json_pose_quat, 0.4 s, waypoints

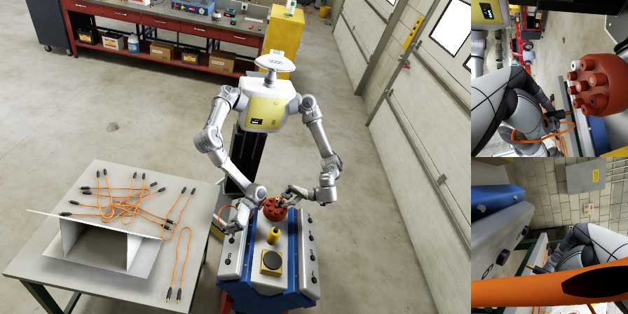R 721 -243 79, 8 -71 -70, 98 -8 19, 0, tips 17 39 134, 18 59 135, 7 49 68, -11 47 60. L 611 35 147, 26 -74 -63, 94 35 -2, 2, tips 16 -37 134, 17 -62 135, 7 -48 68, -12 -47 60. Base. Camera 1434 -435 1200, -73 17 -66, 10 98 14
{"right": {"position": [0.721, -0.243, 0.079], "rotation": [0.318, 0.702, 0.600, -0.215], "gripper": 0.000, "thumb": [0.017, 0.039, 0.134], "index": [0.018, 0.059, 0.135], "middle": [0.007, 0.049, 0.068], "ring": [-0.011, 0.047, 0.060]}, "left": {"position": [0.611, 0.035, 0.147], "rotation": [0.348, 0.511, 0.743, -0.256], "gripper": 0.002, "thumb": [0.016, -0.037, 0.134], "index": [0.017, -0.062, 0.135], "middle": [0.007, -0.048, 0.068], "ring": [-0.012, -0.047, 0.060]}, "base": [0.000, 0.000, 0.000]}

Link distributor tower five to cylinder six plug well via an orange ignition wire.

{"right": {"position": [0.721, -0.242, 0.077], "thumb": [0.022, 0.075, 0.117], "index": [0.025, 0.024, 0.116], "ring": [-0.011, 0.046, 0.061]}, "left": {"position": [0.610, 0.035, 0.145], "gripper": 0.000, "thumb": [0.020, -0.072, 0.119], "index": [0.024, -0.028, 0.117], "ring": [-0.011, -0.046, 0.060]}, "base": [0.000, 0.000, 0.001]}
